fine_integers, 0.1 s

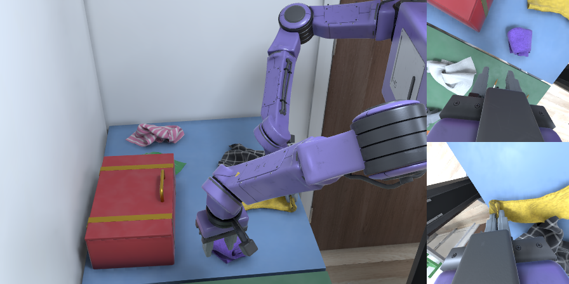R 344 -25 41, -31 2 -95, 94 -12 -31, 7. L 516 263 138, 12 -23 -97, -89 -47 0, 40. Base. Camera 435 950 890, 10 -82 -57, -99 -11 -2
34421,-2459,4144,-21751,-19163,3185,680,51632,26348,13826,25592,-15454,3315,4009,0,0,0

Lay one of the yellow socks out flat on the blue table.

35885,-2646,4731,-20362,-17976,4902,647,51648,26356,13812,25590,-15455,3312,4009,4,0,4
